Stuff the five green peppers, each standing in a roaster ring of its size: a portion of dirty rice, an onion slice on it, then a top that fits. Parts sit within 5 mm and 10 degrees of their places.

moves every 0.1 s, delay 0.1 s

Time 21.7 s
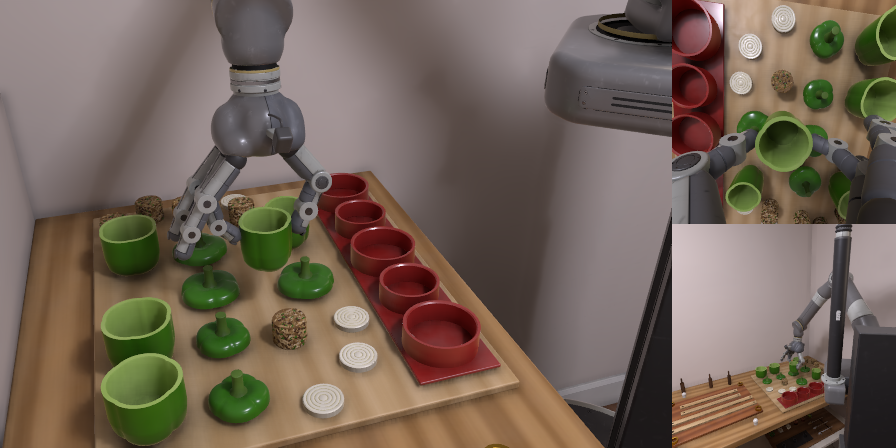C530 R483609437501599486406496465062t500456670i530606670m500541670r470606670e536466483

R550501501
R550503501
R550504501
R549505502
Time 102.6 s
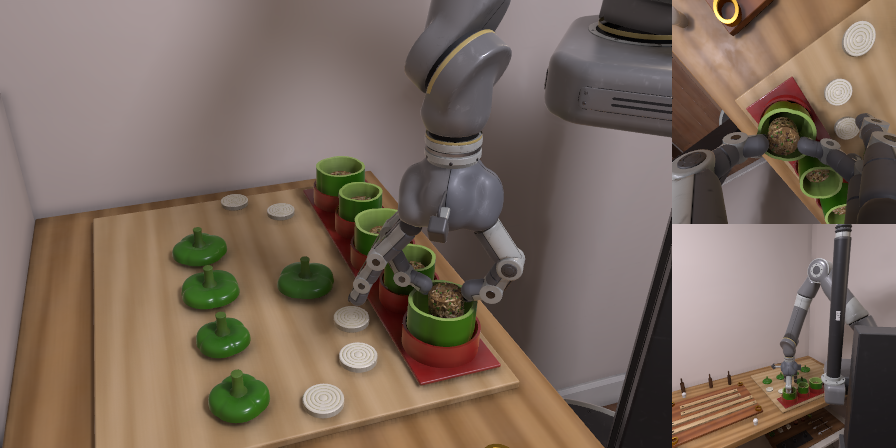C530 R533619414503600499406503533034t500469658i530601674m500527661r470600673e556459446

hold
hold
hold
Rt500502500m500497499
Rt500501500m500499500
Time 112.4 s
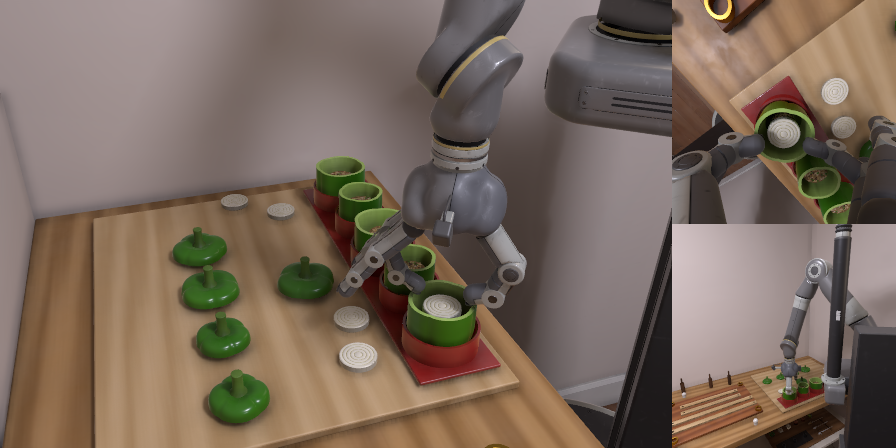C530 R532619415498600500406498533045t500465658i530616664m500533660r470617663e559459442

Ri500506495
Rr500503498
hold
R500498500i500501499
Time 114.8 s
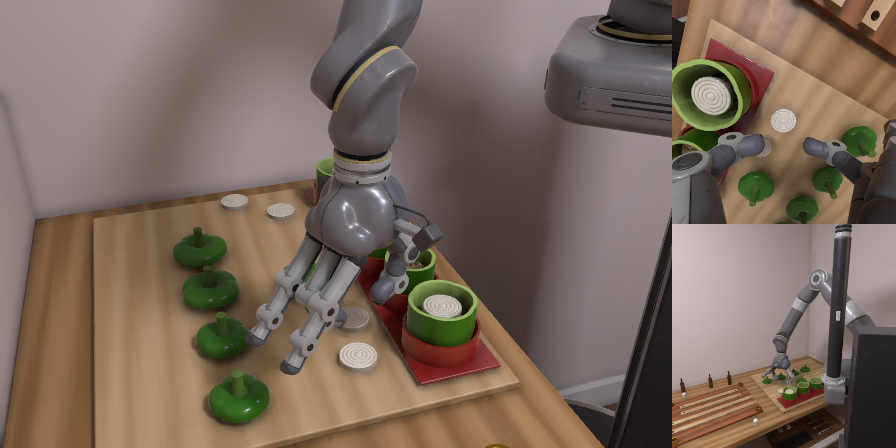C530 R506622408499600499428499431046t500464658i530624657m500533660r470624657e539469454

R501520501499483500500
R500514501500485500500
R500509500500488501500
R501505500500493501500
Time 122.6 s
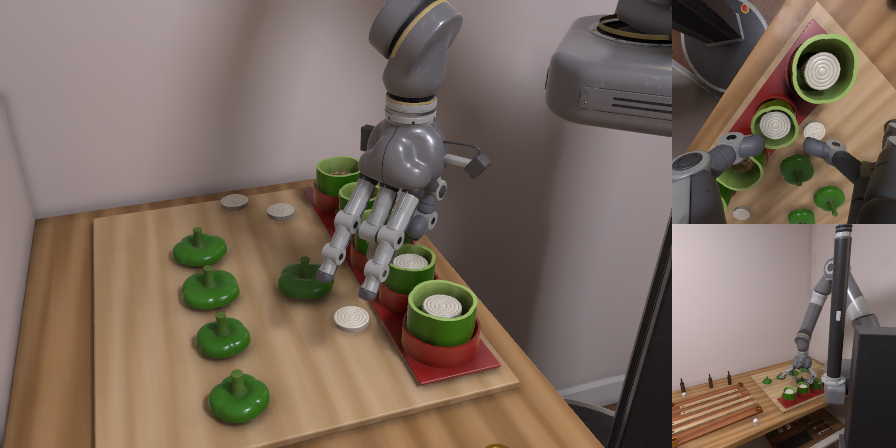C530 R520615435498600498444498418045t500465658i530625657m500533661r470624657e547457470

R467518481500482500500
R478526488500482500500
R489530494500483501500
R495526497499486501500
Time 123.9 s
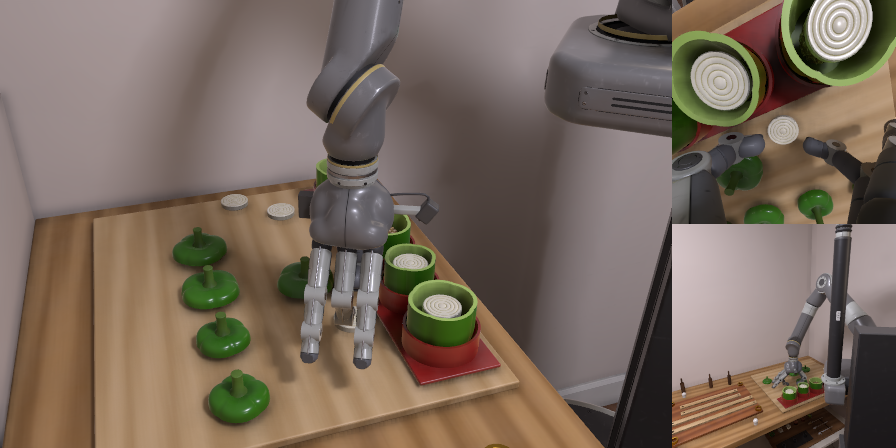C530 R505631427499600498484498401045t500465658i530625657m500534661r470625657e531474467

R501515501
R500516501
R499512500
R500507500
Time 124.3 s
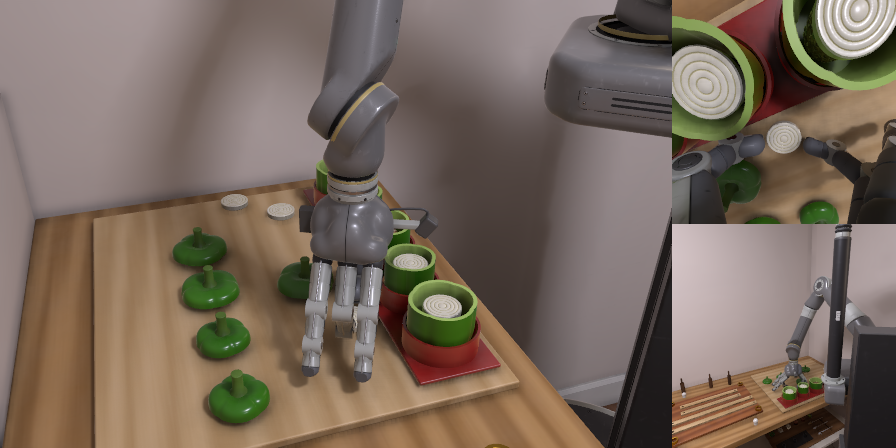C530 R505636427500600498484498401045t500465658i530625657m500534661r470625657e529478465

hold
hold
hold
Rt500503500m500495499
hold
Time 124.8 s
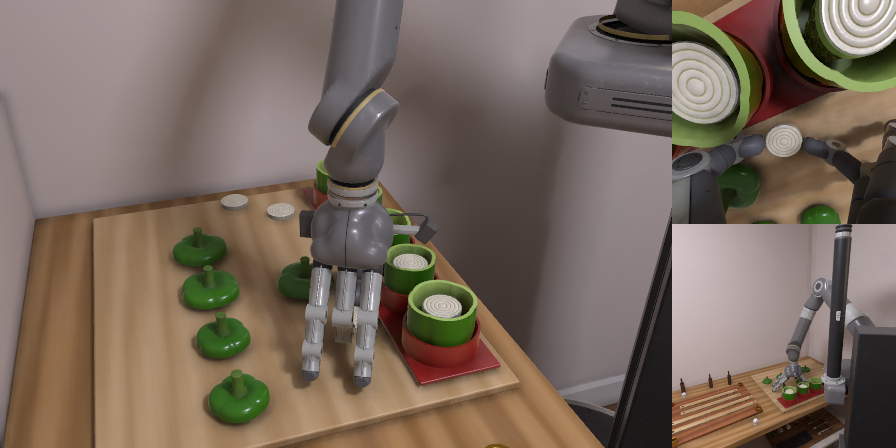C530 R505638427499600498484498401045t500465658i530625657m500533660r470625657e528479464

Rt500507500m500495500
Rm500495500
Rt500501500m500498500r500499501
Rt500502499i500494505m500495498r500494505
Ri500493506r500493506
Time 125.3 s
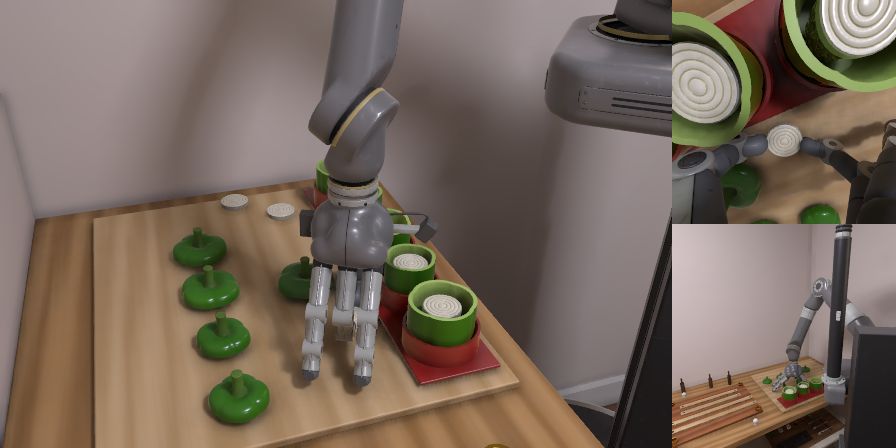C530 R505637427499600498484498401038t500468658i530624657m500530661r470624657e528479464

R500499500t500503499i500492506m500494498r500492506
R500497500i500492506r500492506
R500496501i500492506r500492506
R500491501t500504498i500492505r500492505
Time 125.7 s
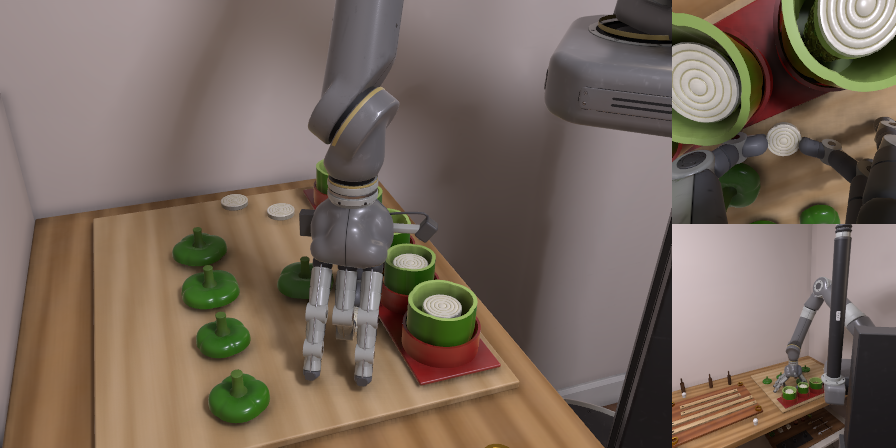C530 R505637427499600498484498401037t500468658i530616664m500528660r470615664e528478464

R501484502499502500500i500492505r500492505
R503475507499505500500i500492505r500492505
R505466514500508500500i500493504r500493504
R508463523500511499500
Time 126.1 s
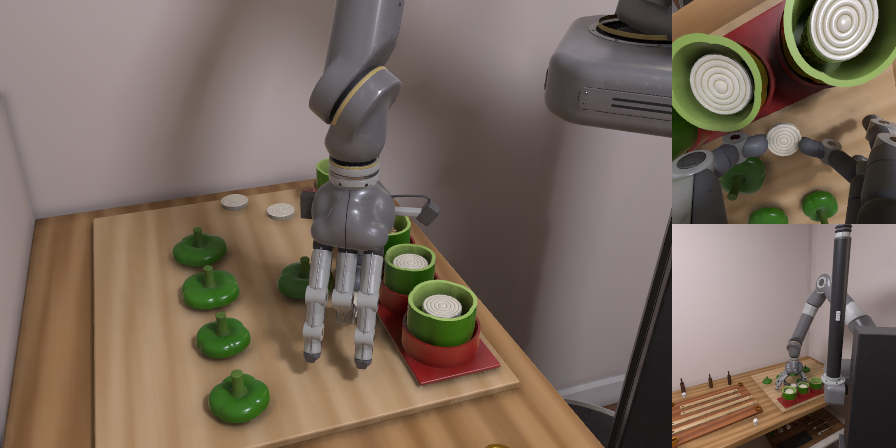C530 R505630429499600498480497402036t500469658i530606670m500528660r470606671e532473468

R511466530500512499500
R513472537500512499500
R514479541500512499500
R515487542501512499500i500498501r500499501
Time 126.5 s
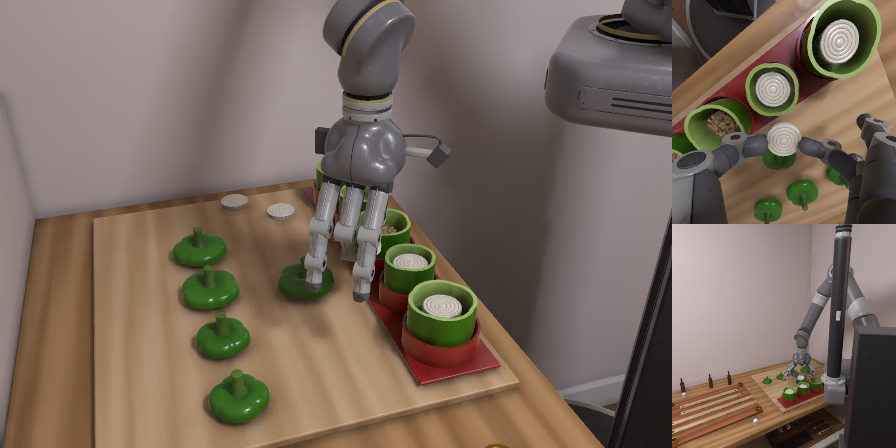C530 R510615441499600498463497407036t500469658i530601673m500528660r470601673e543459479

R514494541501512500500
R512500534500510500500
R508504523500508499500
R504504513501505499500
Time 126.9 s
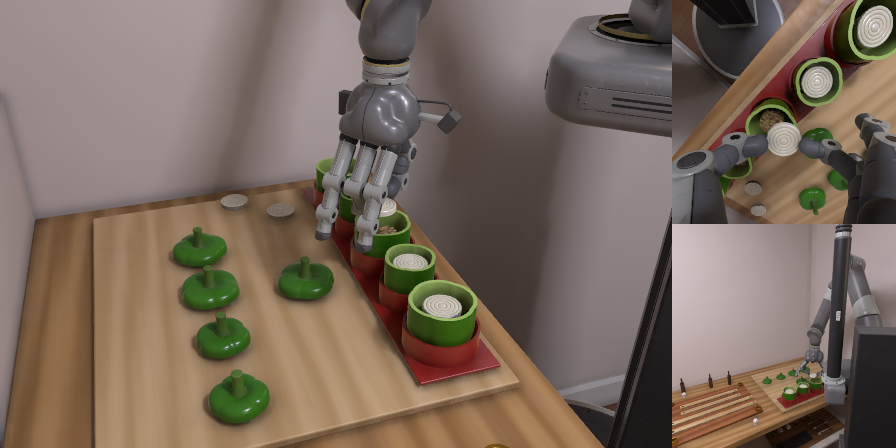C530 R516611459498600498448497415036t500469658i530600674m500528660r470601674e551453487

hold
R500501500
R500500500500500500500
hold
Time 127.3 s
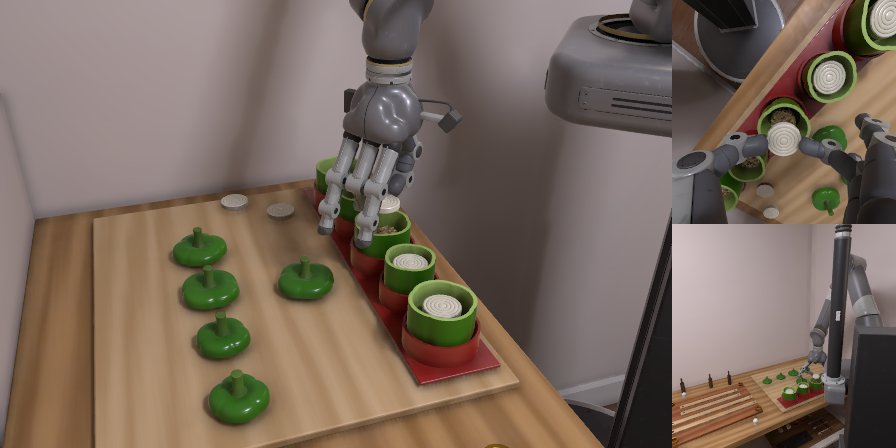C530 R517613462499600498444498417036t500469658i530600674m500528660r470600674e551454487

hold
hold
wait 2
R500508500
R501515499
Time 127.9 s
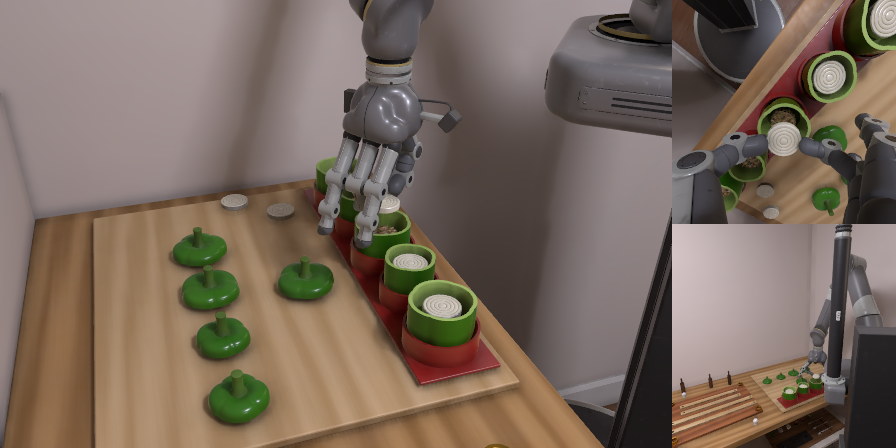C530 R517613462499600498444498417036t500469658i530600674m500528660r470600674e551453488

R500515499
R500512500
hold
R501502500
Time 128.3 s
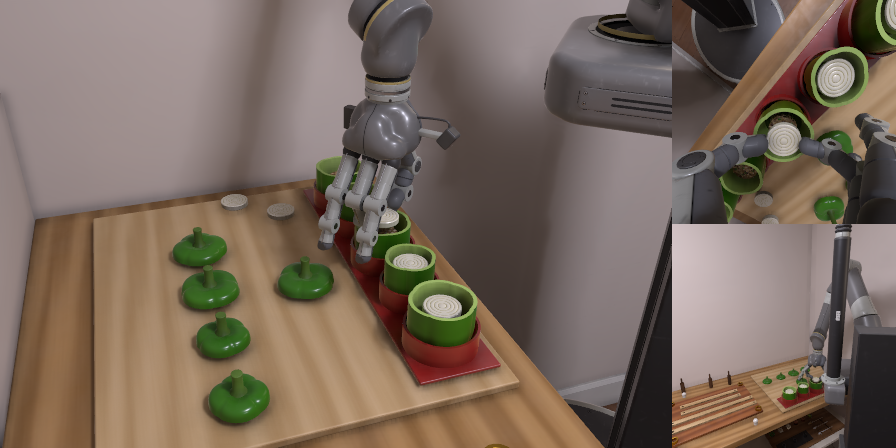C530 R517619462499600498444498417036t500469658i530600674m500528660r470600674e545457485

hold
hold
Rt500503499m500496498
Rt500501500m500499500
Rt500499500m500501500
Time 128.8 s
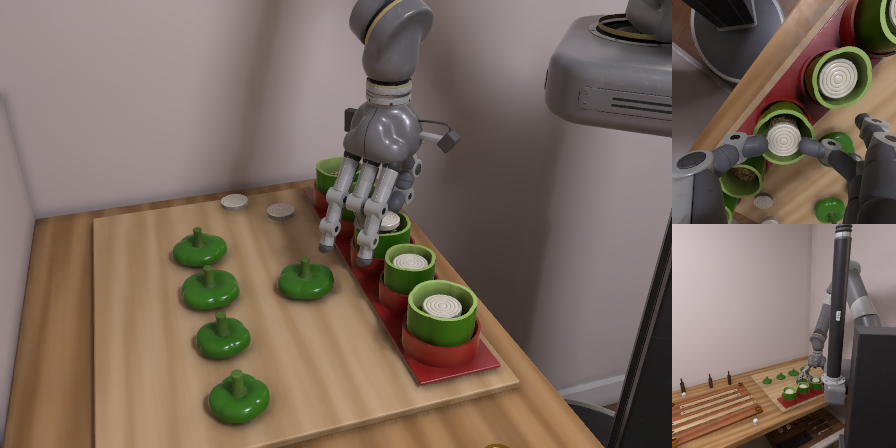C530 R517619462499600498444498417036t500469658i530600674m500528660r470600674e545458484

Rt500498500m500502500
Rt500496500m500504500
Rt500496500i500508496m500504500r500508495
Ri500515491m500503500r500516490
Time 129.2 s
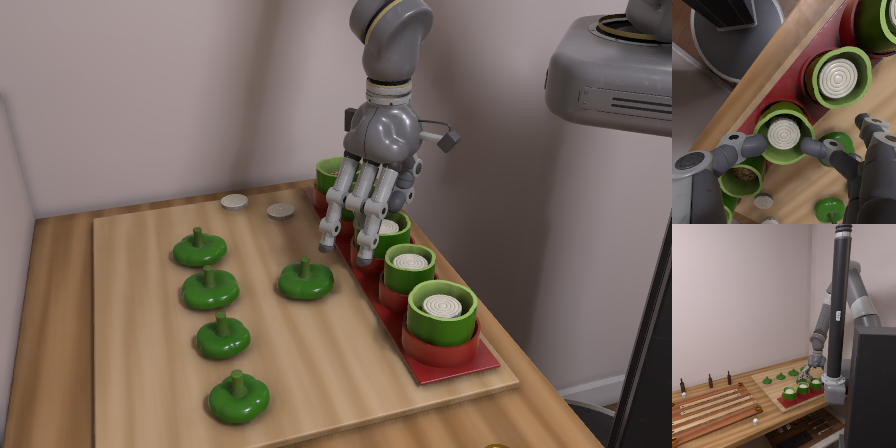C530 R517619462499600498444498417041t500467658i530600674m500531660r470601674e545458484

Ri500518488r500516489
Ri500515489r500515489
Ri500510492r500510492
Ri500506495
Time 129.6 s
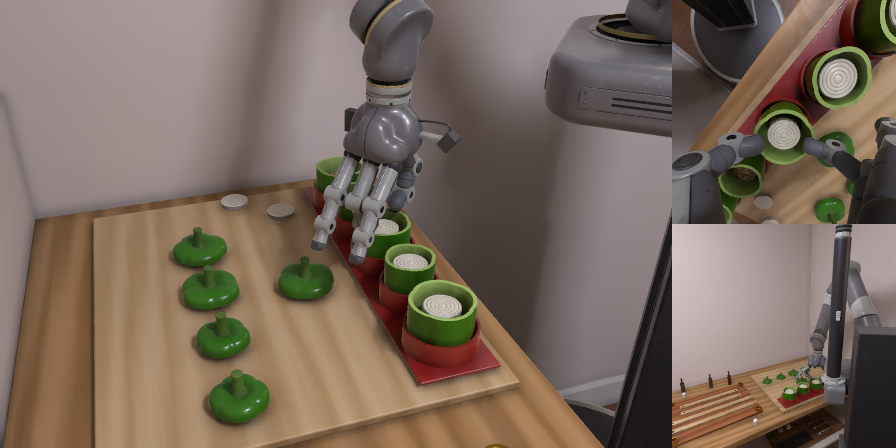C530 R517619462499600498444498417045t500465658i530621660m500533660r470621660e545458484

Ri500504497r500503497
hold
hold
R492494506r500501499
R483490513500501500500
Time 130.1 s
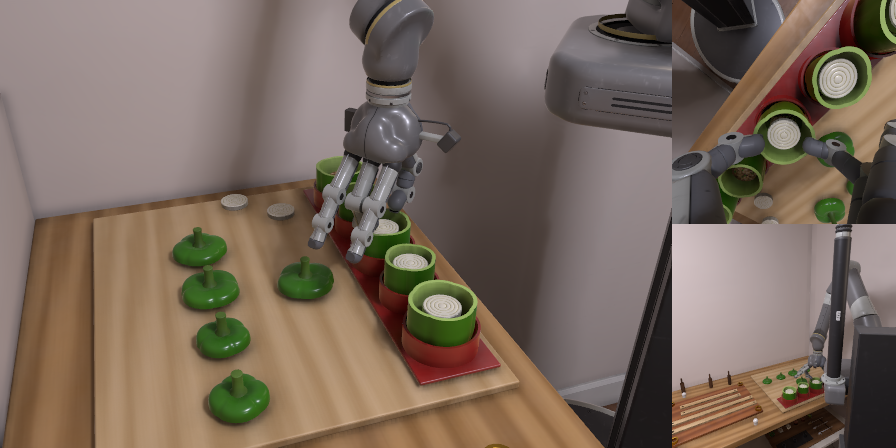C530 R517619462499600498444498417045t500465658i530625657m500533660r470624657e546457486

R472492523500502500500
R463497530500503500500e493509533
R458501533500504500500e489514533
R457503534500504500500e488516528
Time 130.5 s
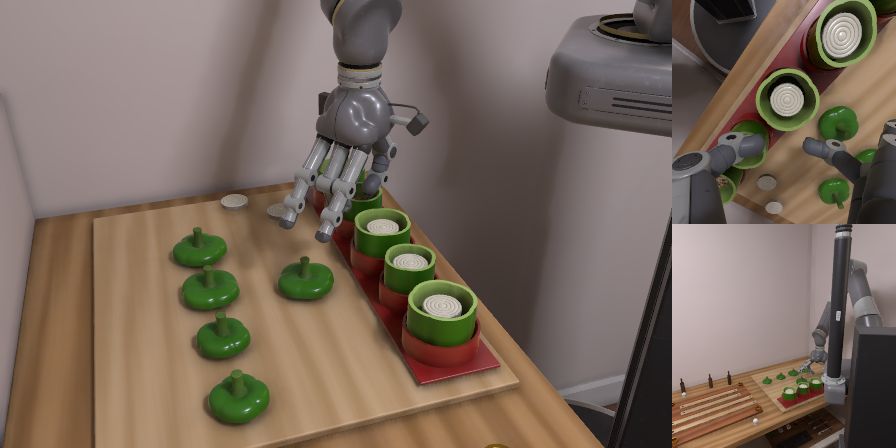C530 R505616471499600499442498419045t500465658i530625657m500533660r470624657e544459495

R458505533500503500500e488518524
R458506533500503501500
R458508533500503501500
R459510533500503501500
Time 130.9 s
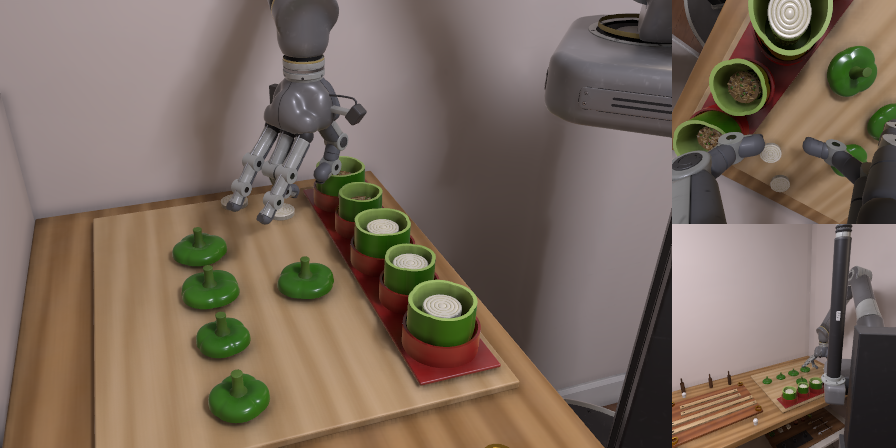C530 R484619488499600498437498422045t500465658i530625657m500533660r470624657e537470509

R459512532500504501500
R459514531500504501500
R461516531501503501500
R464518529501503501500
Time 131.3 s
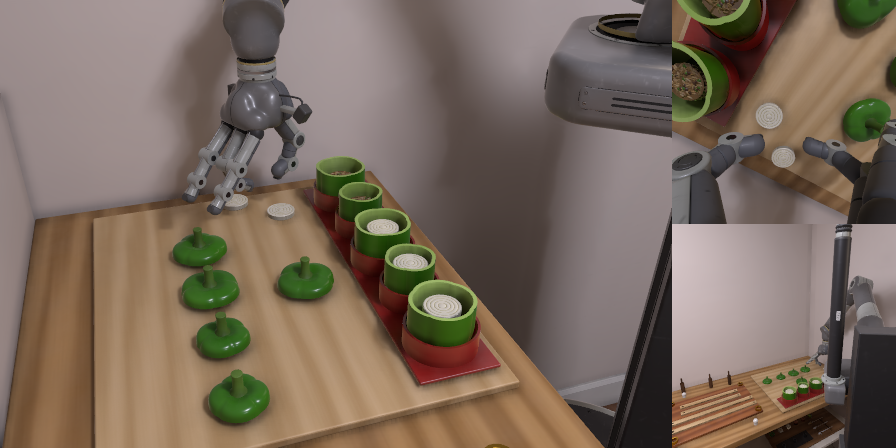C530 R466625502499600498433498426045t500465658i530625657m500533660r470624657e530483516

R474515520500503501500
R484511512
R493505506
hold
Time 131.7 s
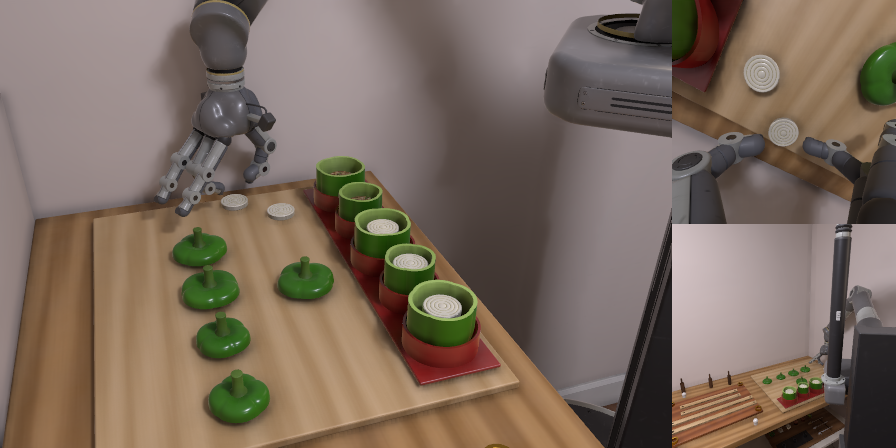C530 R456630510499600498430498428045t500465658i530625657m500533660r470624657e526491519

hold
R500500499
hold
hold
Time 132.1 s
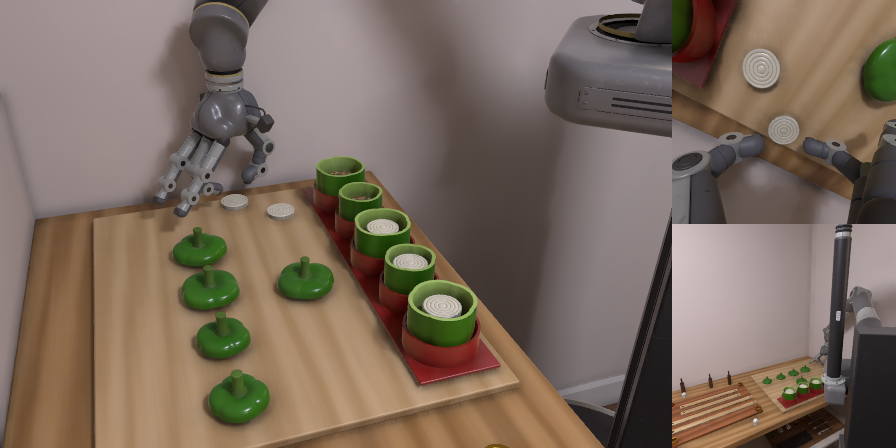C530 R455631510498600498430498428045t500465658i530625657m500533660r470624657e526492519

hold
R500507500
R501515499
R501517499
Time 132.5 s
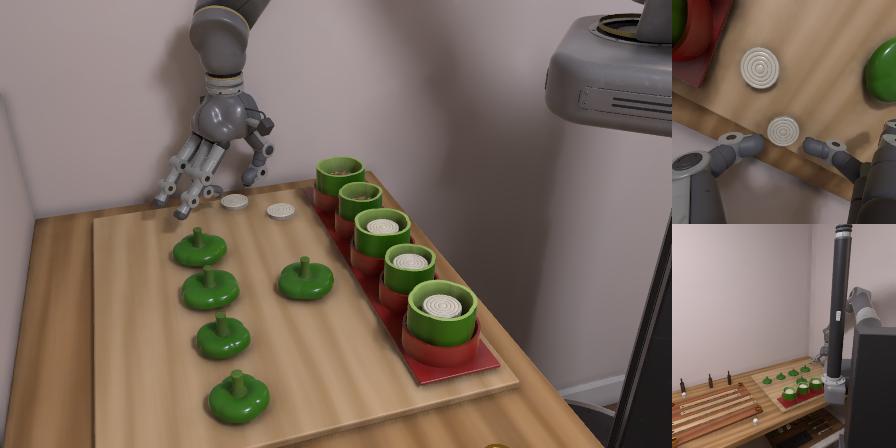C530 R455634510498600498431498428045t500465658i530625657m500533660r470624657e525494519

R500513500
R500507500
R500502500
hold
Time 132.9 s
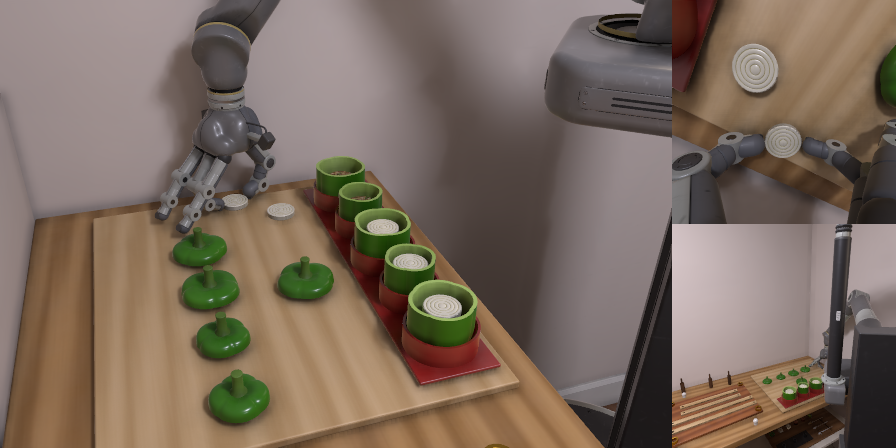C530 R455638510498600498431498428045t500465658i530625657m500533660r470624657e524496519

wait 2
Rt500502500m500496500
Rt500503500m500495500
Rm500495500
Rt500506500m500495500
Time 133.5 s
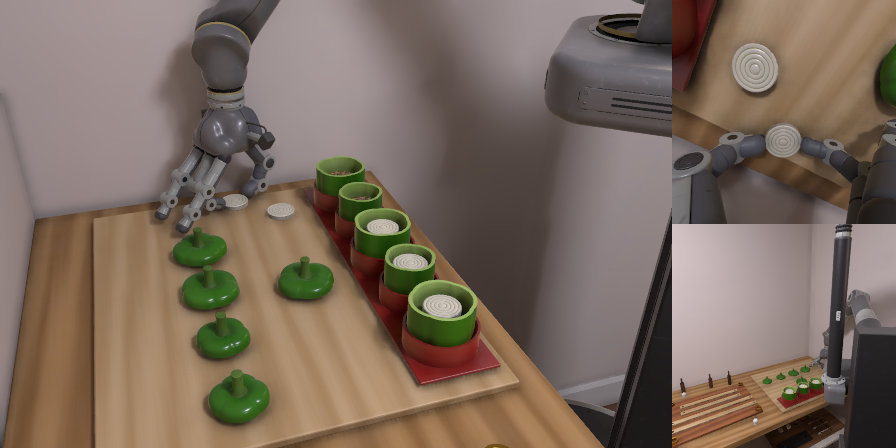C530 R455638510498600498431498428040t500466658i530625657m500530660r470624657e524496519

Rt500502500m500498499r500500501
Rt500503499i500496503m500495498r500497503
Ri500492506m500495497r500493506
R500500500t500504499i500493506m500494498r500493506
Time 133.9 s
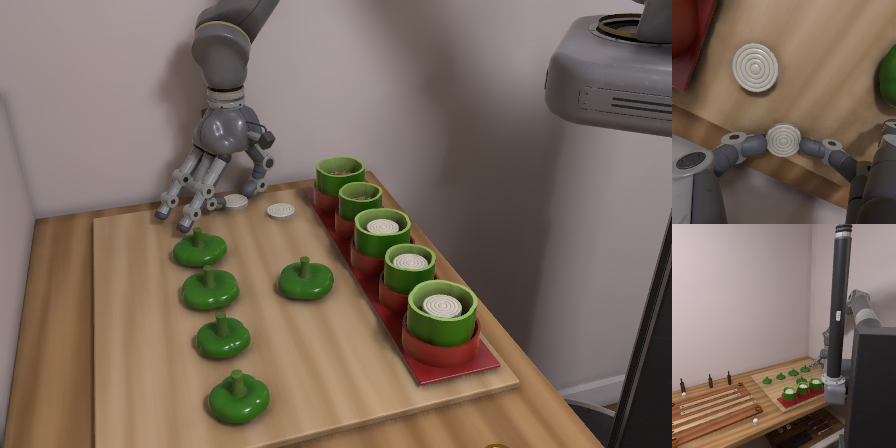C530 R455637510498600498431498428038t500468658i530622659m500529660r470623658e524496519

R500499500i500492506r500492506
R500496500i500492506r500492506
R501493500i500492506r500492506
R504487500t500503498i500492505r500492505
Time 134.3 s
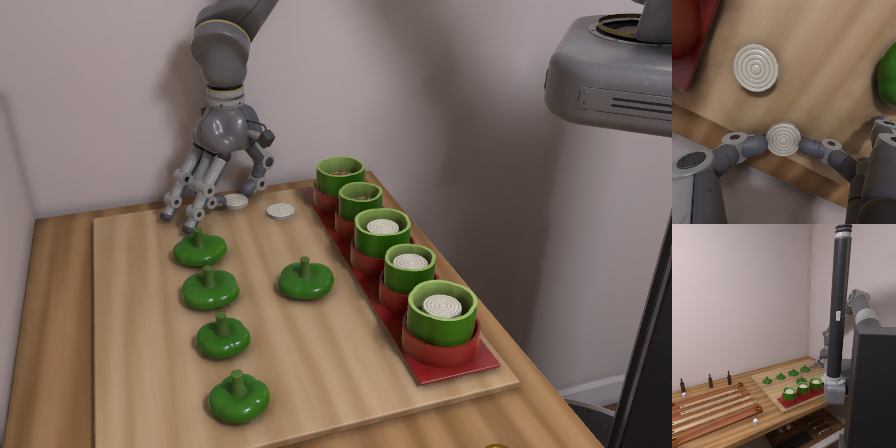C530 R455636510498600498431498428036t500468658i530612667m500528660r470613666e524496519

R509480500500499500500r500492505
R522473500500497500500
R535470500500496500500i500496502r500494503
R543473500500496499500
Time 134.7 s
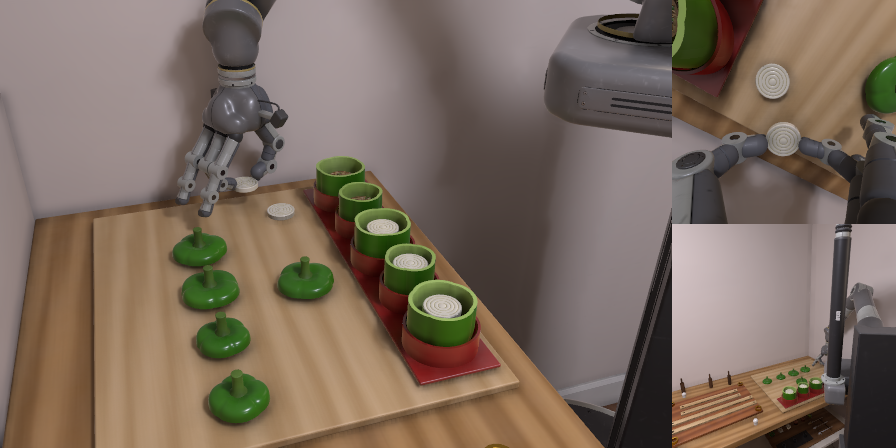C530 R462627510498600498433497426036t500468658i530605671m500528660r470605671e529487519

R546477500500495499500i500496502r500496502
R548481500500495499500
R549483499500495499500
R548486499500495499500
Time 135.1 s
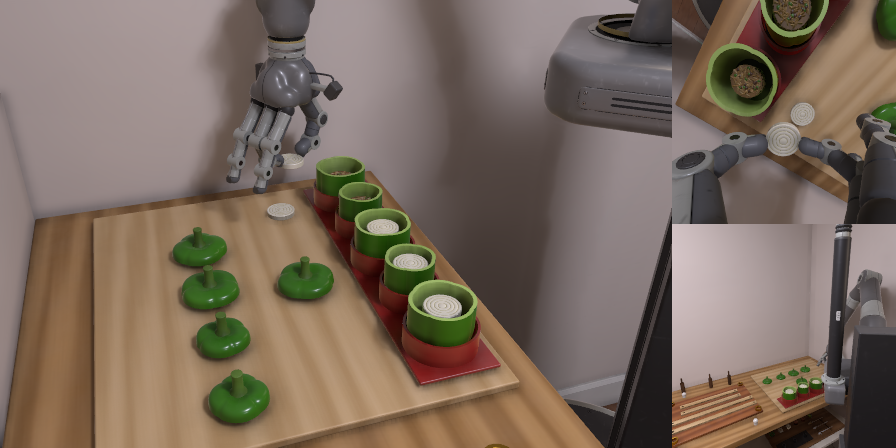C530 R483617510498600499438498421036t500468658i530601673m500528660r470600674e542470520

R545489500500496499500
R535494500500497499500
R522497500499497499500
R510500500
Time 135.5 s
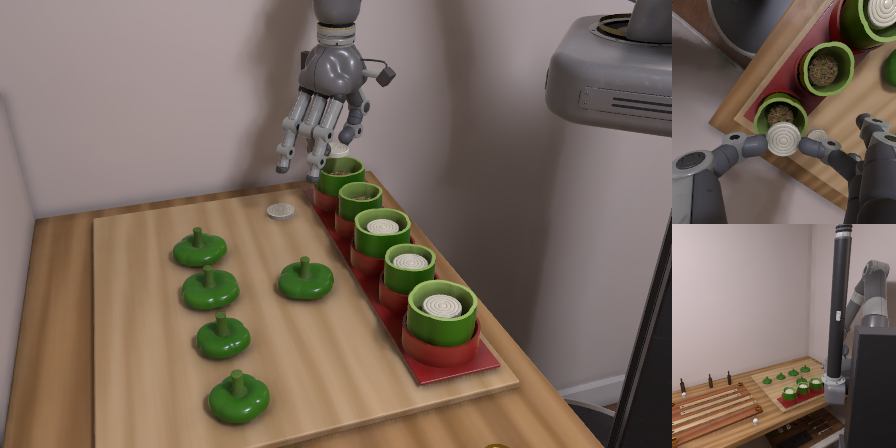C530 R501613510498600499443498418036t500468658i530601673m500528660r470600674e553460518

hold
R500500500
hold
hold
hold
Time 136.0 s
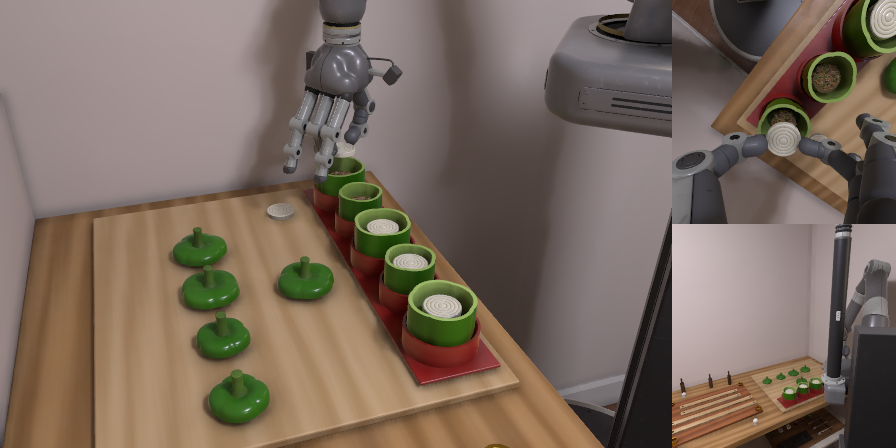C530 R502613510499600498444498417036t500468658i530601673m500528660r470600674e554459519

hold
R500508500
R500515499
R499515499
R500512500501500500500
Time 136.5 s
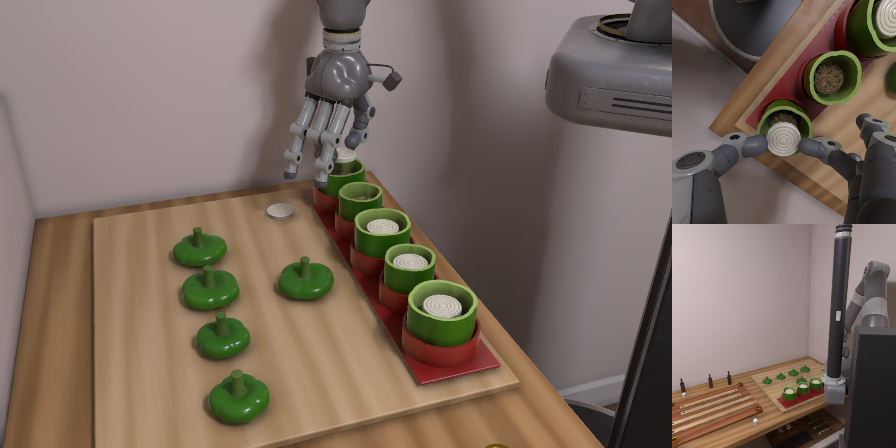C530 R502617509499600498444498417036t500468658i530601673m500528660r470600674e550462519

R500506500
hold
hold
hold
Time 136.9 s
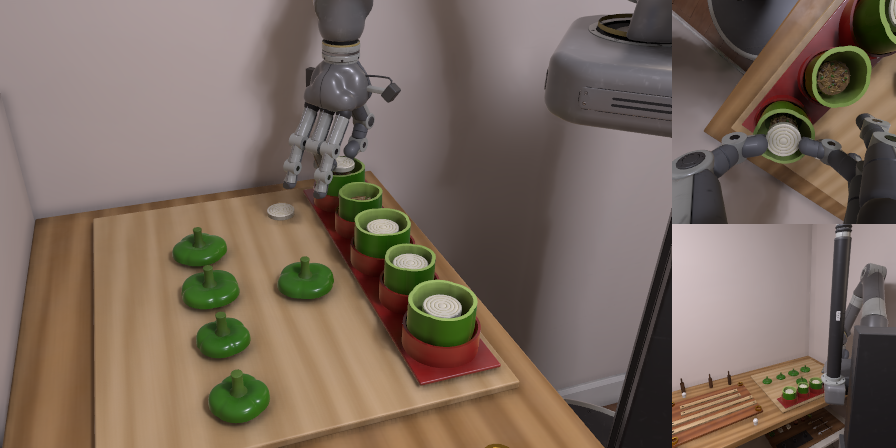C530 R502619509499600499444498417036t500468658i530601673m500528660r470600674e549463519

Rt500502499m500498499
Rt500501500m500499500
Rt500498500m500502500
Rt500497500m500503500
Rt500495500m500505500
Rt500497500i500511493r500512493
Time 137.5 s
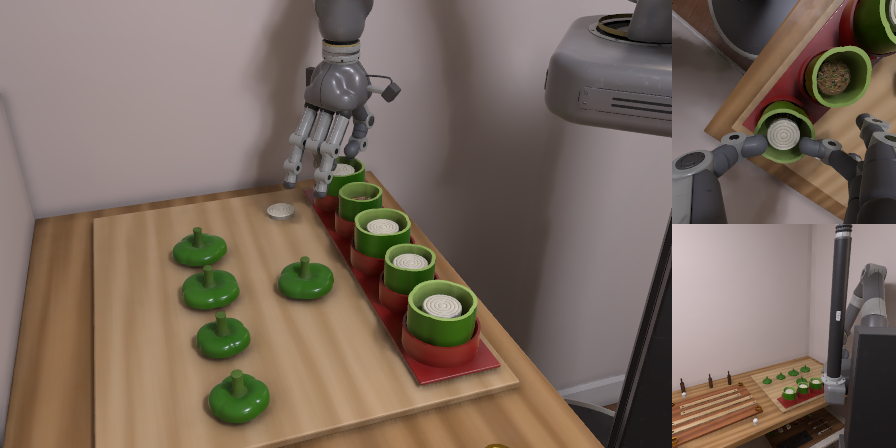C530 R502619509499600499444498417040t500467658i530601673m500530660r470600674e549463519

Ri500516490r500516490
Ri500518488r500516489
Ri500512491r500513490
Ri500508493r500510493
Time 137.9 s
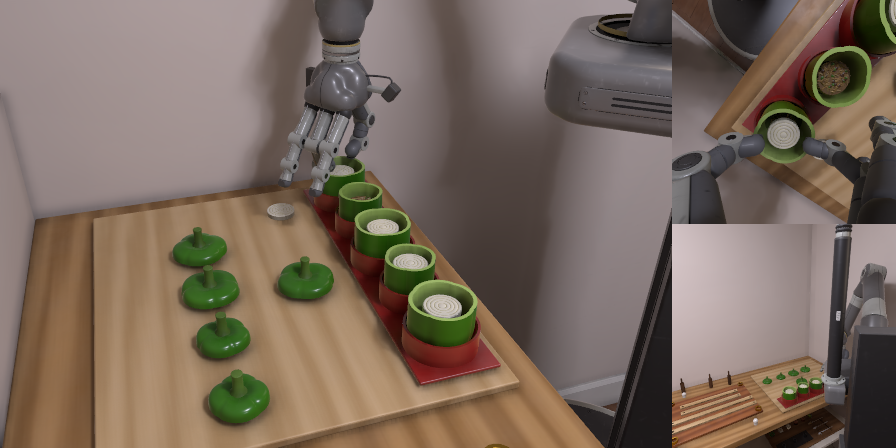C530 R502619509499600499444498417045t500464658i530616664m500533660r470614665e549463519

Ri500505496
Rr500503497
Ri500501499
R498496500r500501499
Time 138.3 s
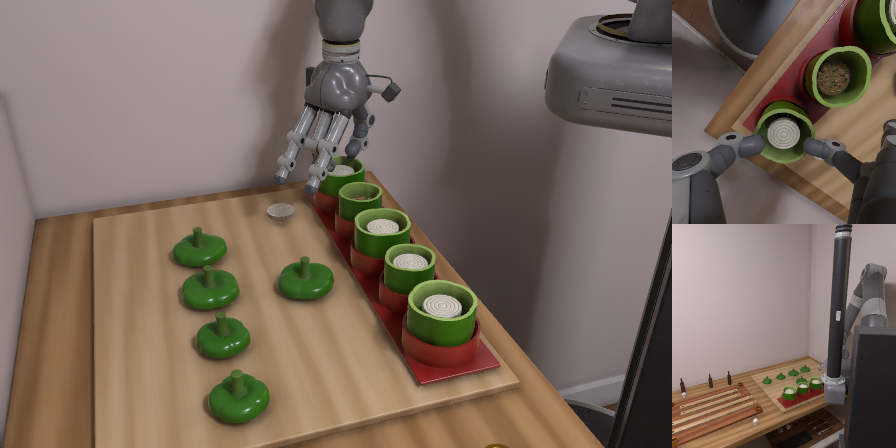C530 R502619509499600499444498417046t500464658i530625657m500533660r470624658e549463519

R494489498500498500500
R484486495500494500500i500501499
R470489490500489500500e495507506
R462500488500486500500e483517506
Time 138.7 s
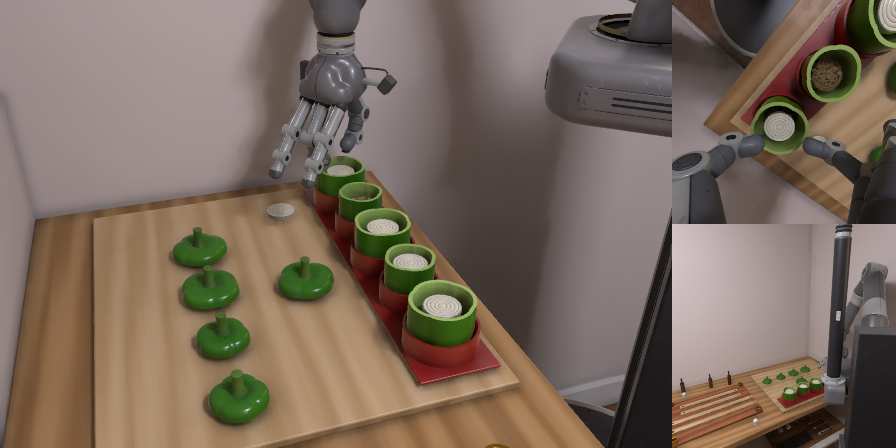C530 R498615508499600499447498415046t500464658i530624657m500533660r470625657e550462519

R460514488500485500500
R465525488500485500500
R474533491500485500500
R483531494500487501500
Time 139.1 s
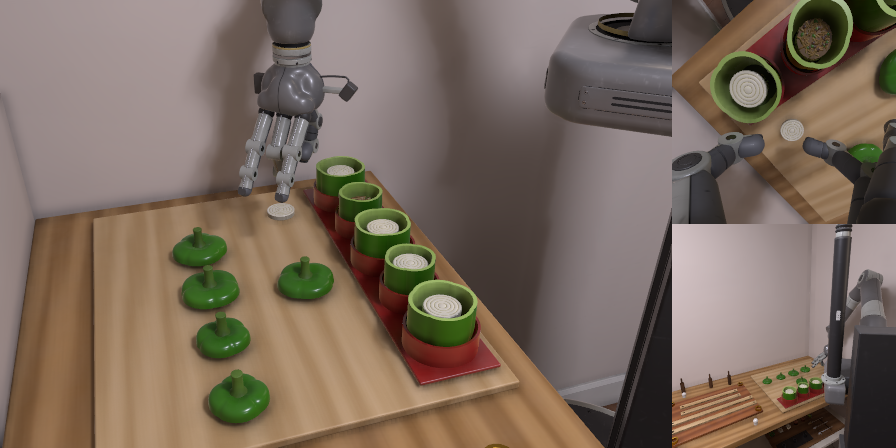C530 R482620503500600498468499405046t500464658i530624657m500533660r470625657e540473521

R491522497500490501500
R497512499500494501500
hold
R500501500
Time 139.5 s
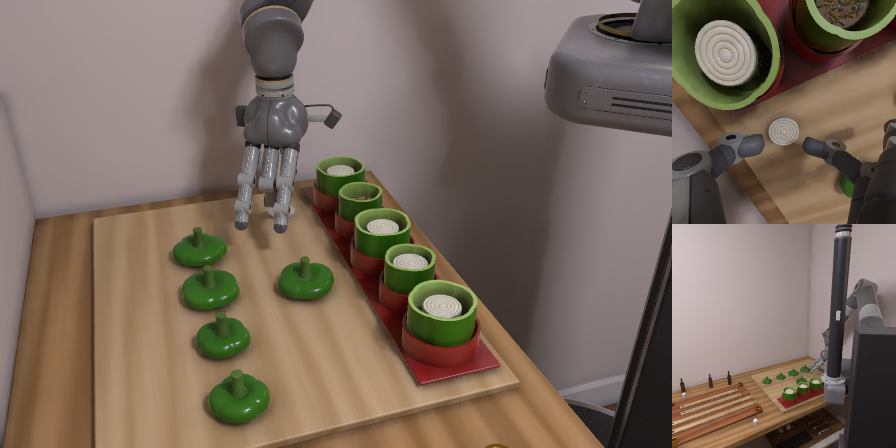C530 R477631501500600498483498401046t500464658i530624657m500533660r470625657e533482521

R500500500
hold
hold
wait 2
R499508500500499500500
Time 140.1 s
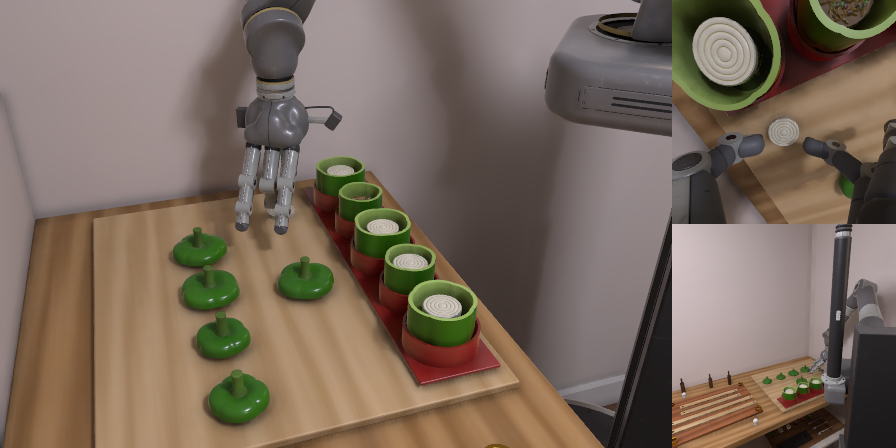C530 R477631501500600498483498401046t500464658i530624657m500533660r470625657e533482521

R498515500
R499516500
R500513500
R500507500
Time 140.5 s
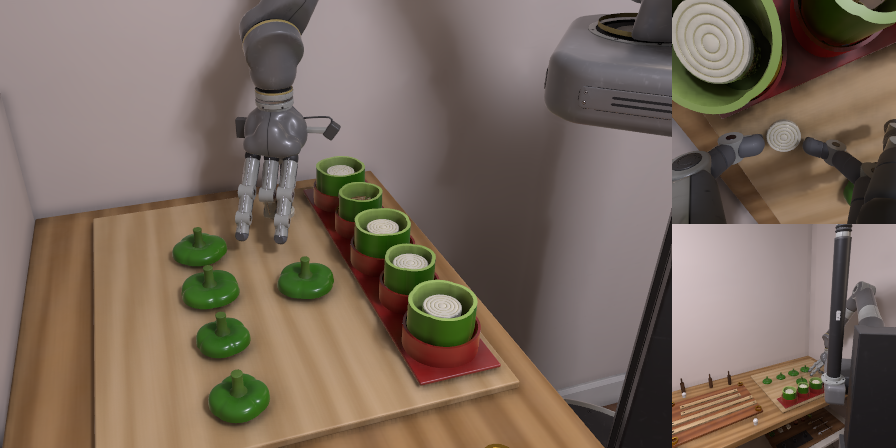C530 R476637501500600498484498401046t500464658i530624657m500533660r470625657e530487521

hold
hold
hold
Rt500503500m500495500
hold
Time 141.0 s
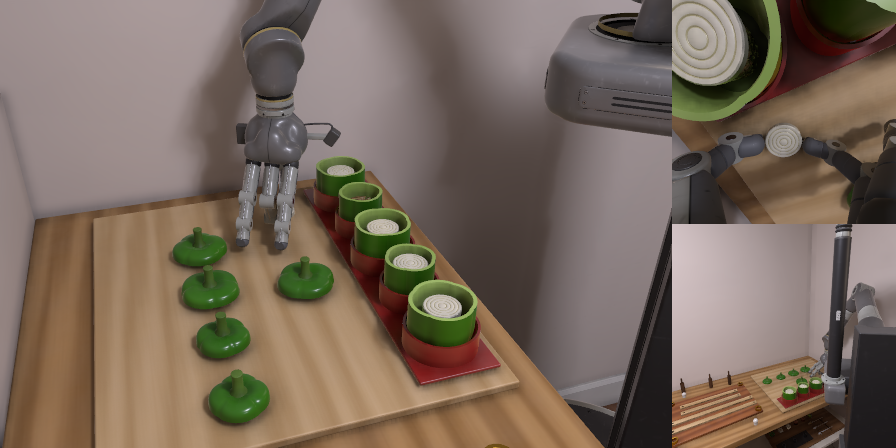C530 R476638501500600498484498401044t500465658i530624657m500532660r470625657e529487521

Rt500503500m500495500
Rt500506500m500495500
Rt500502500i500499501m500497499r500499501
Rt500503499i500494505m500495498r500494505
Ri500493506r500493506
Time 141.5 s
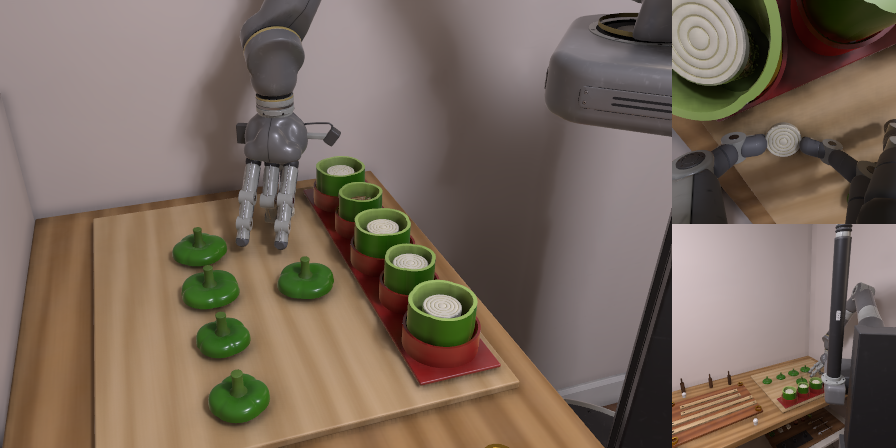C530 R476637501500600498484498401038t500467658i530624657m500529660r470624657e529487521

R500499500t500504498i500492506m500495498r500492506
R500497500t500504499i500492506r500492506
R500496500i500492506r500492506
R500491500i500492505r500492505
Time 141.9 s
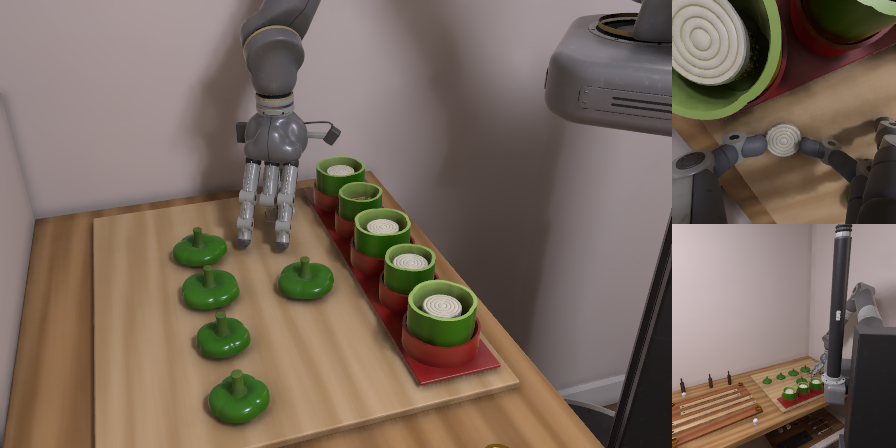C530 R476637501500600498484498401037t500468658i530615664m500528660r470616664e530487521

R501484500i500492505r500492505
R506475498500501500500i500492505r500492505
R515468494500502500500i500493504r500493504
R523465489500507500500
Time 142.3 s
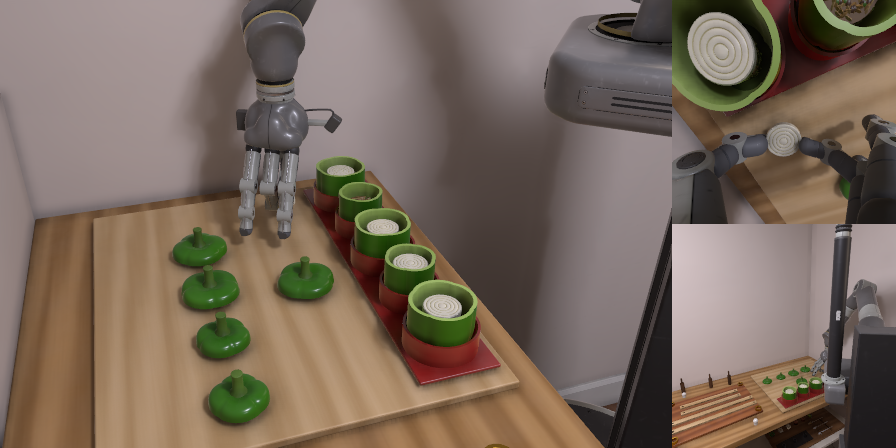C530 R477630501500600498484498401037t500468658i530606671m500528660r470606670e533481521

R531468485499513500500
R536474483500517499500
R539479483500518499500
R539485482500518499500i500499501r500499501
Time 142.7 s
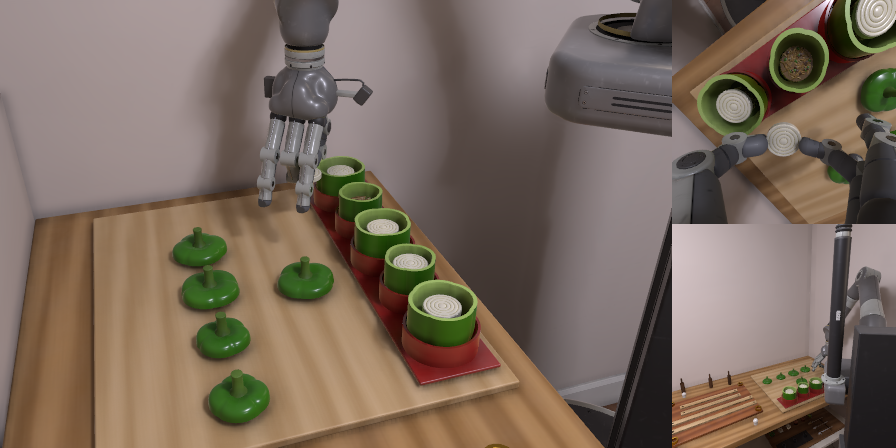C530 R490616495499600498466498406037t500468658i530601673m500528660r470601673e544466515

R539491482500518499500
R533497485499516499500
R522502490499512500500
R511504495500508499500
